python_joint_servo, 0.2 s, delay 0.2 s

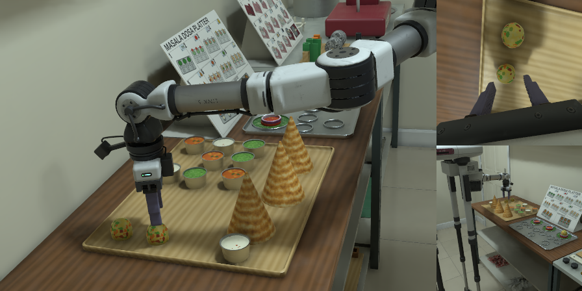R joints -71 86 93 67 93 86 -19, 746 385 67, -1 0 -100, 38 -92 0, 54. Torso joints 650. Base. Camera 267 1252 631, 33 -85 -41, -94 -32 -10
arm.servo_j([-1.236, 1.495, 1.625, 1.168, 1.621, 1.498, -0.328])
arm.gripper.move(0.054)
torso.move(0.650)
base.move(0.000, 0.000, 0.000)

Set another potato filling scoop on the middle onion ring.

arm.servo_j([-1.228, 1.491, 1.628, 1.137, 1.625, 1.490, -0.304])
